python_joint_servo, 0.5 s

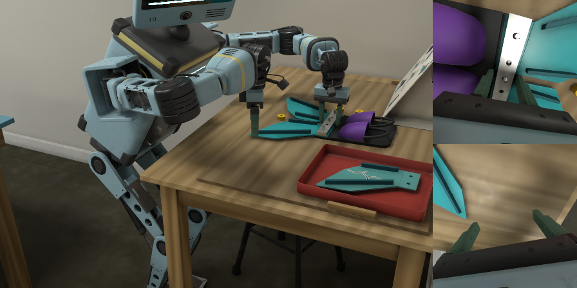R joints 132 31 -86 112 103 -96 -124, 439 -100 121, 0 0 -100, 43 -90 0, 110. L joints 124 35 -92 84 -87 89 139, 589 206 39, 1 0 -100, -100 -1 -1, 46. Torso joints 359. Base. Camera 963 -1298 703, -43 79 -44, 88 47 -3
right.servo_j([2.300, 0.540, -1.495, 1.949, 1.799, -1.671, -2.161])
right.gripper.move(0.110)
left.servo_j([2.162, 0.609, -1.613, 1.460, -1.523, 1.561, 2.431])
left.gripper.move(0.046)
torso.move(0.359)
base.move(0.000, 0.000, 0.000)

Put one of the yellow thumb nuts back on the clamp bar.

right.servo_j([2.302, 0.540, -1.494, 1.948, 1.800, -1.673, -2.161])
right.gripper.move(0.109)
left.servo_j([2.251, 0.713, -1.589, 1.710, -1.451, 1.622, 2.291])
